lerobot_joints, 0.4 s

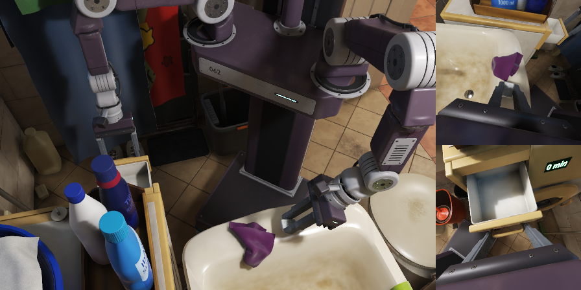R joints 37 68 111 96 20 5, 378 -318 794, 25 24 -94, 68 -74 0, 82. L joints 34 52 127 87 35 2, 378 222 895, 31 -48 -82, -84 -54 0, 25. Torso joints 746. Camera 838 285 1760, -53 -31 -79, -50 87 0
{"right_j1.pos": 37.3, "right_j2.pos": 67.7, "right_j3.pos": 110.9, "right_j4.pos": 95.7, "right_j5.pos": 20.0, "right_j6.pos": 4.6, "right_grip.pos": 74, "left_j1.pos": 34.0, "left_j2.pos": 52.2, "left_j3.pos": 126.6, "left_j4.pos": 87.3, "left_j5.pos": 34.7, "left_j6.pos": 1.7, "left_grip.pos": 22, "t1.pos": 745.5}

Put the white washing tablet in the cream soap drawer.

{"right_j1.pos": 37.2, "right_j2.pos": 67.8, "right_j3.pos": 111.0, "right_j4.pos": 97.1, "right_j5.pos": 19.9, "right_j6.pos": 3.8, "right_grip.pos": 62, "left_j1.pos": 34.1, "left_j2.pos": 46.4, "left_j3.pos": 128.6, "left_j4.pos": 81.1, "left_j5.pos": 35.3, "left_j6.pos": 8.8, "left_grip.pos": 12, "t1.pos": 745.3}
